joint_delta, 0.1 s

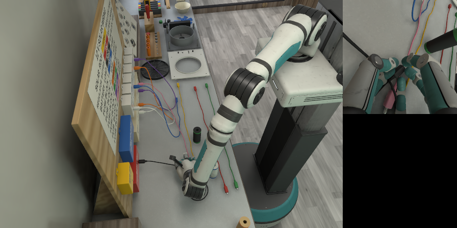R joints -42 91 61 141 -72 81, 496 188 30, 1 -79 -62, -98 12 -18, 25, tips 0 -17 147, 18 -6 147, 10 14 147, -14 24 145, -15 -8 146. Torso joints 922. Base. Camera 561 767 1059, -1 -65 -76, -100 8 -5

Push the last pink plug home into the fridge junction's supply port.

R499497504499497502497t500498500i499500500m501502499r503490501l496502500 B500500500
